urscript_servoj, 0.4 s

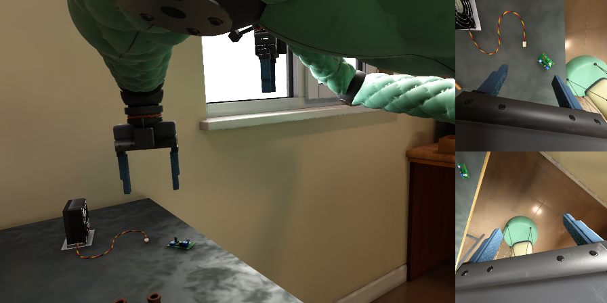R joints 99 59 -67 115 -72 115 -119, 630 -314 301, 0 0 -100, 0 -100 0, 110. L joints 108 18 -104 84 108 -84 173, 837 -60 127, -1 0 -100, -94 -33 0, 81. Torso joints 478. Camera 546 521 293, 23 -96 -17, -97 -22 -6
servoj([1.7291, 1.0248, -1.1649, 2.0079, -1.2510, 2.0130, -2.0692]) # right
rq_move(0) # right
servoj([1.8894, 0.3071, -1.8105, 1.4700, 1.8829, -1.4675, 3.0155]) # left
rq_move(67) # left
set_torso([0.478])

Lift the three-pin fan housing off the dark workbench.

servoj([1.7278, 1.0228, -1.1659, 2.0075, -1.2523, 2.0122, -2.0690]) # right
servoj([2.0928, 0.1734, -2.1833, 1.4287, 2.1883, -1.2013, 3.0306]) # left
rq_move(93) # left
